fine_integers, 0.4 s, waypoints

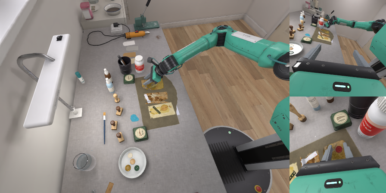R 608 -527 29, 63 -16 -76, -24 -97 0, 37. L 528 88 205, -22 -96 -18, -96 18 21, 110. Camera 681 -1 706, -6 -52 -85, -99 16 -3
60824,-52685,2933,28507,-3494,10429,3723,52797,8793,20473,12843,-12922,8122,11000

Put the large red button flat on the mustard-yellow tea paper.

56674,-51628,8845,28438,-3474,10524,7723,52790,8802,20479,12831,-12926,8137,11000
